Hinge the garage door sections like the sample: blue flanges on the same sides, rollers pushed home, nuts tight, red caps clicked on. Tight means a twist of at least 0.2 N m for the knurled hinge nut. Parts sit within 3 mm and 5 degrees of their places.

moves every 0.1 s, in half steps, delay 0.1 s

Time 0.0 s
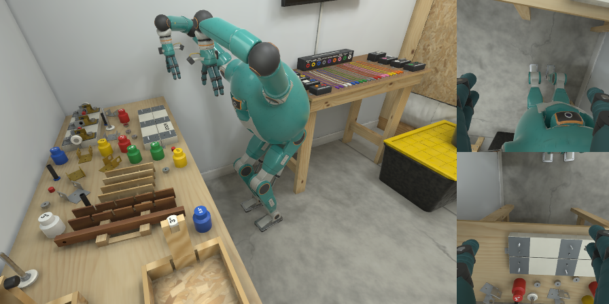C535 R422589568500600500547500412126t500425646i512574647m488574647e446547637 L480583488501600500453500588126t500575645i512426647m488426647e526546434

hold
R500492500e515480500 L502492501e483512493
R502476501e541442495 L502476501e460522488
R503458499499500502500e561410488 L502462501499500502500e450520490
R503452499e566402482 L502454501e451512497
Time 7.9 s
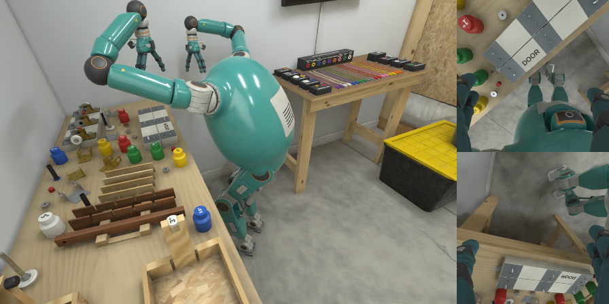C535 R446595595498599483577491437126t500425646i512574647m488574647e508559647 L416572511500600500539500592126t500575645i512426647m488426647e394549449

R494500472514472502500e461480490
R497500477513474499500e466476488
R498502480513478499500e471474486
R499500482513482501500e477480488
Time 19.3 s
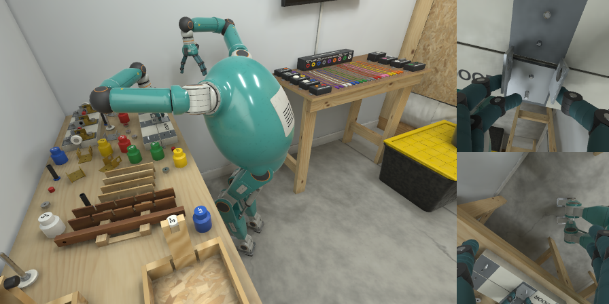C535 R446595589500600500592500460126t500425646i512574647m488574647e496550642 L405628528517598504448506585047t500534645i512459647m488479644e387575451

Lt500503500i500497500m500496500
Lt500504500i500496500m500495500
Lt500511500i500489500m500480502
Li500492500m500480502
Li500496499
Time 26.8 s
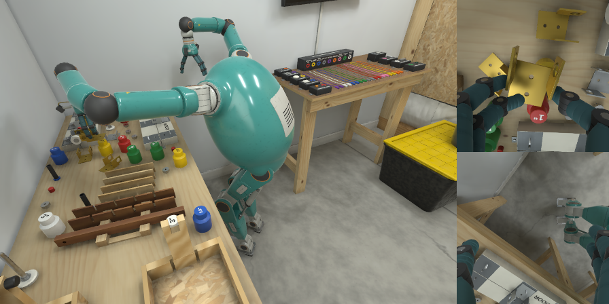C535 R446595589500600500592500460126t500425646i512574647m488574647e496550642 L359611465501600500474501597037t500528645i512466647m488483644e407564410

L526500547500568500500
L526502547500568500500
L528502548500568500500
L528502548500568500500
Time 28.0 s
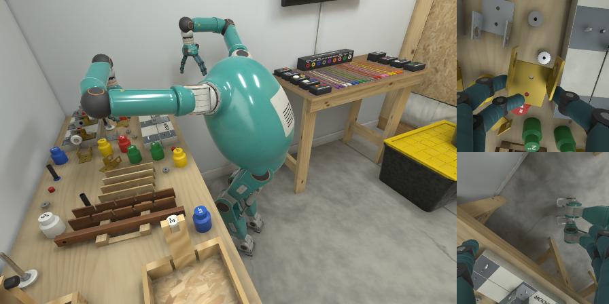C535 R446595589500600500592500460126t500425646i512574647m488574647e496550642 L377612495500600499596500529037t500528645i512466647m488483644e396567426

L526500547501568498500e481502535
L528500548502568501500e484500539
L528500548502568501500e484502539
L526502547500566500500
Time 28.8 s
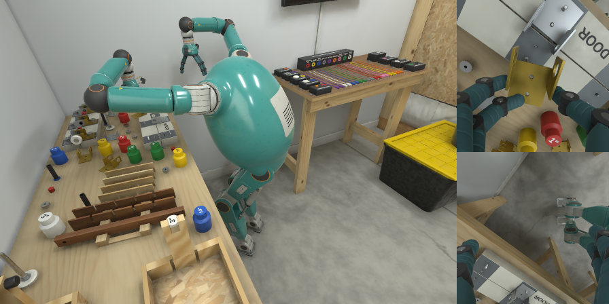C535 R446595588500600500592500460126t500425646i512574647m488574647e496550642 L388613516500600499575500433037t500528645i512466647m488483644e389570444

L518524529501546498500
L510518517501528498500
hold
hold
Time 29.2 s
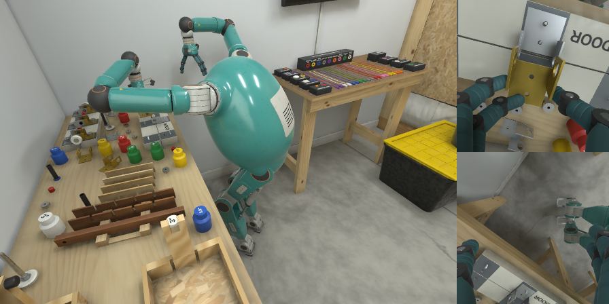C535 R446595589500600500592500460126t500425646i512574647m488574647e496550642 L392617521500600500553499415037t500528645i512466647m488483644e387573448

hold
L501500498
L500502496502498501500
L500504494503498499500
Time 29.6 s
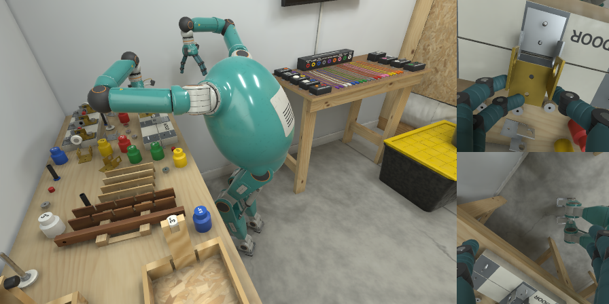C535 R446595589500600500592500460126t500425646i512574647m488574647e496550642 L391617521500600500554500416037t500528645i512466647m488483644e388573447

L500504494503498499500
L502506496501498498500
L501508498
L500510500
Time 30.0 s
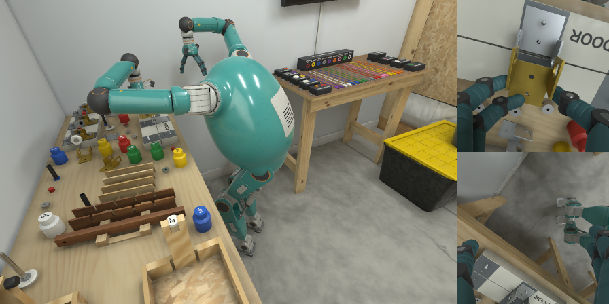C535 R446595589500600500592500460126t500425646i512574647m488574647e496550642 L392619520501600501555500416037t500528645i512466647m488483644e388574445

L500510500e501498498
L500510500
L500508500
L500510500
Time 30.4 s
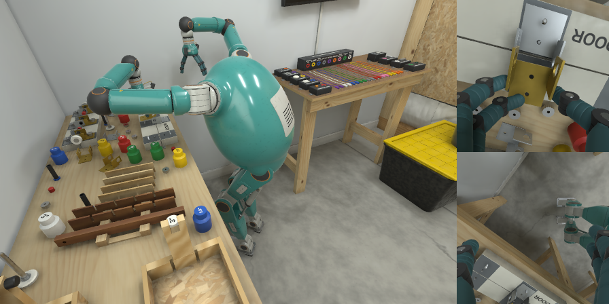C535 R446595589500600500592500460126t500425646i512574647m488574647e496550642 L392621520501600501555500416037t500528645i512466647m488483644e388574445

L500510500
L500510500
L500510500
L500510500
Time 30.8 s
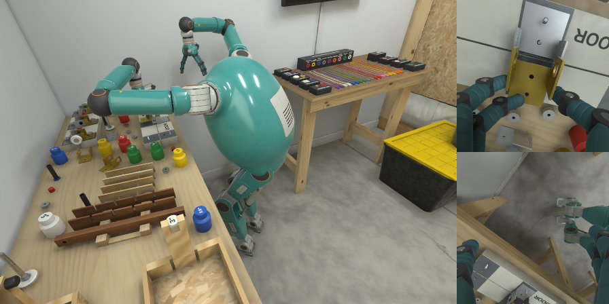C535 R446595589500600500592500460126t500425646i512574647m488574647e496550642 L392623520501600501555500416037t500528645i512466647m488483644e388576445

L500510500
L500510500
L500510500
L500512500
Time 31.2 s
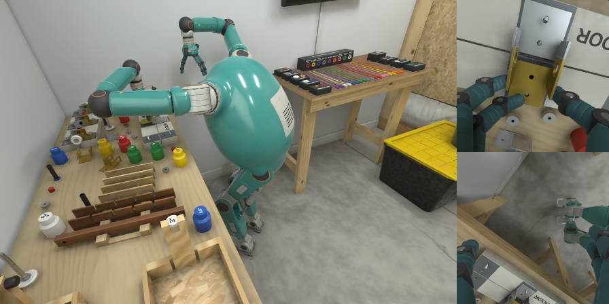C535 R446595589500600500592500460126t500425646i512574647m488574647e496550642 L392625520501600501554500416037t500528645i512466647m488483644e388577445

L498498499
hold
hold
hold
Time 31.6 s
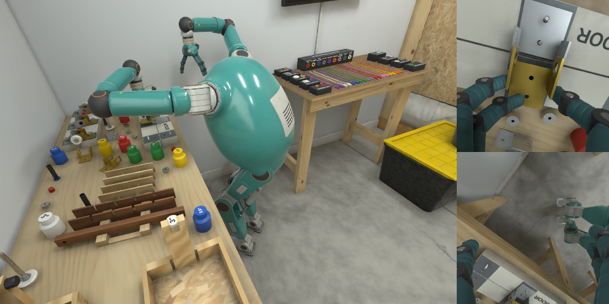C535 R446595588500600500592500460126t500425646i512574647m488574647e496550642 L392625520501600501555500416037t500528645i512466647m488483644e388577445

Lt500487497i500522495
hold
hold
L500490500
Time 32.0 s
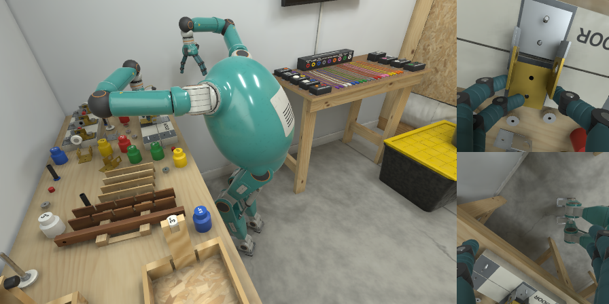C535 R446595589500600500592500460126t500425646i512574647m488574647e496550642 L392625520501600501555500416037t500528645i512466647m488483644e388577445

L501478498
L501482498
L500492500
hold
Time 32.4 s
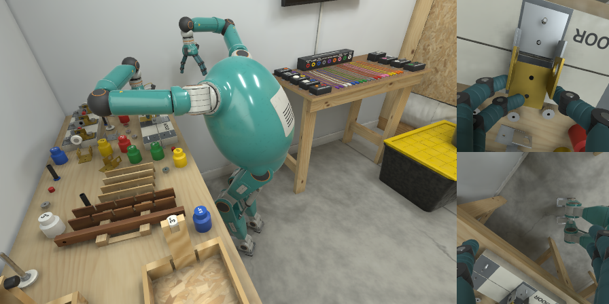C535 R446595589500600500592500460126t500425646i512574647m488574647e496550642 L392622520501600501555500416037t500528645i512466647m488483644e388575445

L500500500
hold
L500504500502500494500
L497508501506500492500
L497510501505500487500
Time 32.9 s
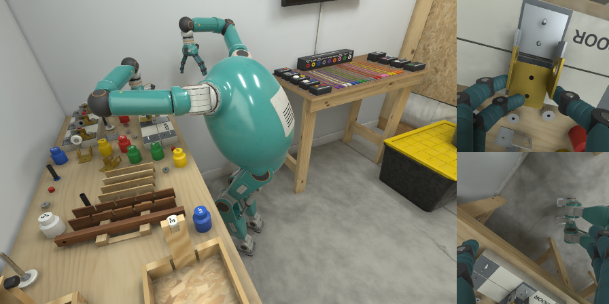C535 R446595589500600500592500460126t500425646i512574647m488574647e496550642 L392623520504600503555500416037t500528645i512466647m488483644e388576444

L498508499505500487500
L500508500
L500508500
L502510501
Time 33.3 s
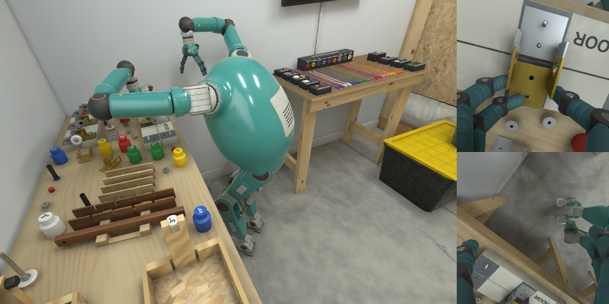C535 R446595588500600500592500460126t500425646i512574647m488574647e496550642 L392625520510599505555499416037t500528645i512466647m488483644e388578443

L500510500
L500510500
L500510500
L500510500
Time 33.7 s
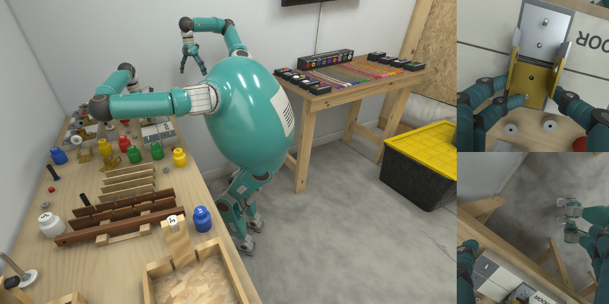C535 R446595589500600500592500460126t500425646i512574647m488574647e496550642 L392627520510599505555499416037t500528645i512466647m488483644e388579443

L500510500
L500506500
L500502500
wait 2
Lt500492498i500512498
Lt500499500i500501500
Lt500501500i500499500m500499500
Lt500503500i500498500m500497500
Lt500504500i500497500m500495500
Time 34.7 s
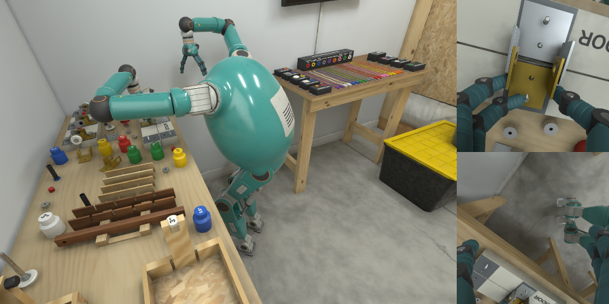C535 R446595588500600500592500460126t500425646i512574647m488574647e496550642 L392629520510599505555499416039t500530645i512464647m488483644e388580442

Lt500508500i500493500m500488501
Lt500510500i500490500m500482502
Li500494500m500483503
Li500500499m500488502
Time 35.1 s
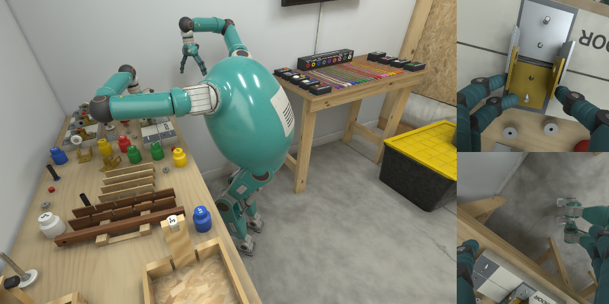C535 R446595589500600500592500460126t500425646i512574647m488574647e496550642 L392629520510599505555499416058t500538645i512457647m488469645e388580442

Li500504500m500493501
hold
Li500502500
L500484500
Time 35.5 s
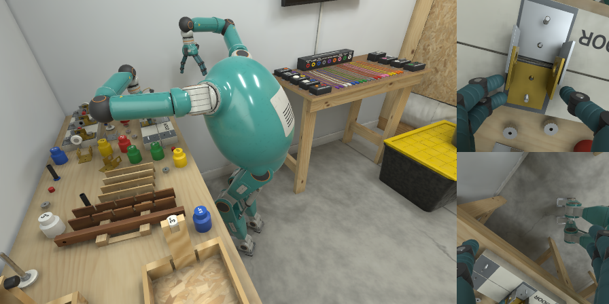C535 R446595589500600500592500460126t500425646i512574647m488574647e496550642 L392629520510599505555499416064t500541645i512459647m488460647e388580442

L500454500
L490444483500498500500
L470466451497492503500
L456500428494486508500
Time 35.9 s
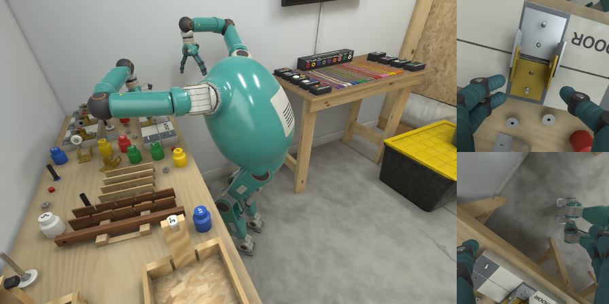C535 R446595589500600500592500460126t500425646i512574647m488574647e496550642 L390620517510599505556499417064t500541645i512460647m488460647e389576439

L453530425494482510500e522494440
L458544433494482510500
L469546450494486508500
L482538469496492505500
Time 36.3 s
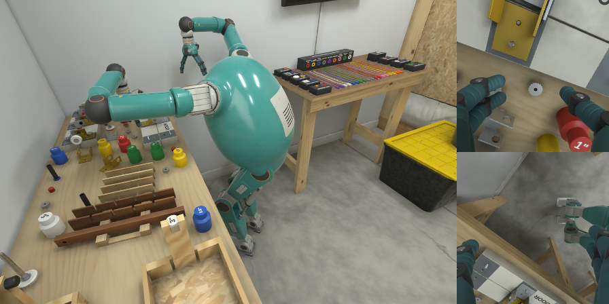C535 R446595588500600500592500460126t500425646i512574647m488574647e496550642 L380628501502600501566499425064t500541645i512460647m488460647e394576427

L492520488
L497504497
L500500500
hold
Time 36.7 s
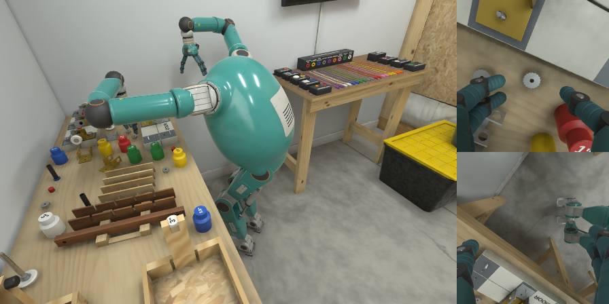C535 R446595589500600500592500460126t500425646i512574647m488574647e496550642 L379630499501600500567500426064t500541645i512460647m488460647e394577426

L500504500t500492500i500508500m500508500
L500512500499498502500t500488500i500512500m500512500
L501520498t500488500i500512500m500512500
L501522498t500499500i500501500m500501500
L501520498t500495499i500504499m500504499
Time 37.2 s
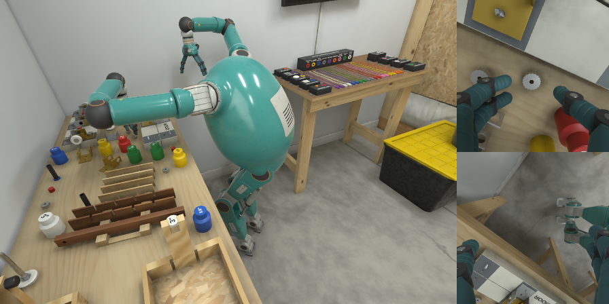C535 R446595589500600500592500460126t500425646i512574647m488574647e496550642 L379633499500600500568500427043t500530645i512470647m488470647e394578426

L500518500t500499500i500501500m500501500
L500518500499500502500t500494499i500505499m500505499
L500518500t500492498i500506499m500506499
L500516500t500500501i500500501m500500501
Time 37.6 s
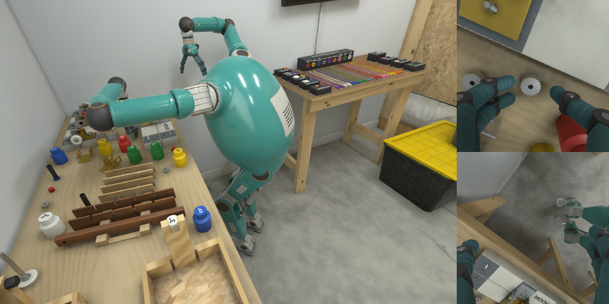C535 R446595589500600500592500460126t500425646i512574647m488574647e496550642 L379637499499600500568500427038t500528645i512472646m488472646e394580426

L500514500t500497500i500502500m500502500
L500512500t500502502i500501501m500500501
Lt500497499i500503499m500503499
Lt500501500i500501500m500501500
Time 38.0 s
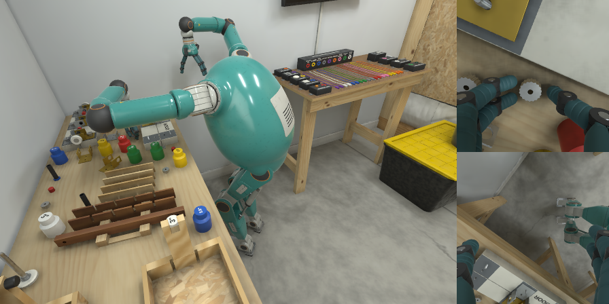C535 R446595589500600500592500460126t500425646i512574647m488574647e496550642 L379640499499600500568500427034t500525645i512474646m488474646e394581426

Lt500501500
hold
Lt500493500i500507500m500507500
Lt500499500i500501500m500501500
Lt500496499i500503499m500503499
Lt500496500i500504500m500504500
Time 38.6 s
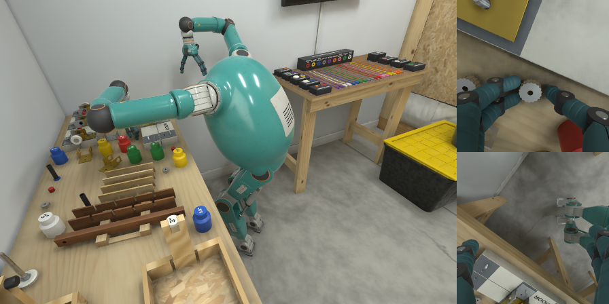C535 R446595589500600500592500460126t500425646i512574647m488574647e496550642 L379640499499600500568500427028t500523645i512478646m488478646e394581426

Lt500496500
Lt500497501
Lt500496500i500504500m500504500
Lt500496500i500504500m500504500
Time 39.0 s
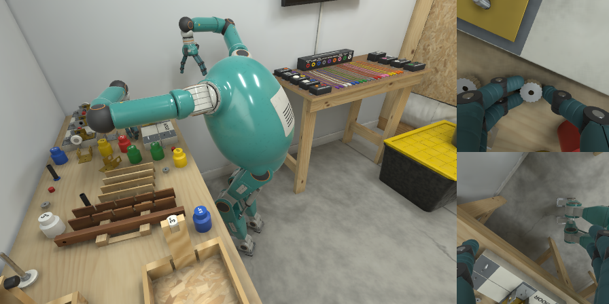C535 R446595589500600500592500460126t500425646i512574647m488574647e496550642 L379640499499600500568500427019t500518646i512482647m488482647e394581426

Lt500497499i500502500m500502500
Lt500494497i500504498m500505498
Lt500490496i500507497m500507497
hold
L500484500t500490497i500508498m500508498
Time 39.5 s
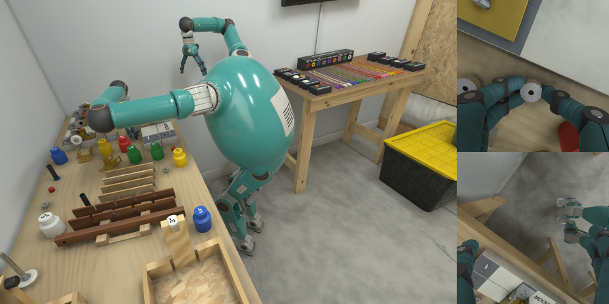C535 R446595589500600500592500460126t500425646i512574647m488574647e496550642 L379640499499600500568500427017t500517645i512483646m488483646e394581426

L501450503
L503432508500490500500
L507440516500468500500m500508497
L511456522501450498500
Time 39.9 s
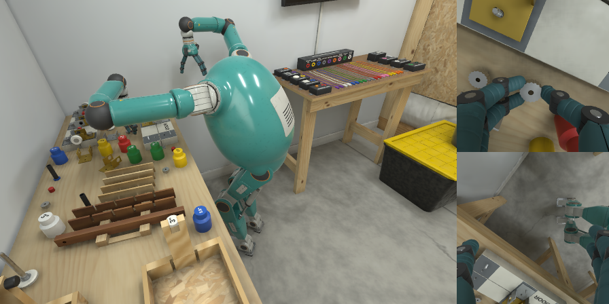C535 R446595588500600500592500460126t500425646i512574647m488574647e496550642 L379629501499600499576500434017t500517645i512483646m488483647e393577427

L511466526503440499500e493480523
L513474527502436501500
L512478529500436500500
L512480529501436498500
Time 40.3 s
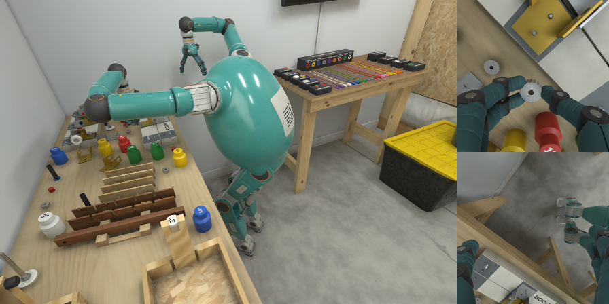C535 R446595588500600500592500460126t500425646i512574647m488574647e496550642 L382623506500600500597500475017t500517645i512484646m488483646e392574433

L511480531502434501500
L513482531502434501500
L516486530500436500500
L517490533501436498500e492488529
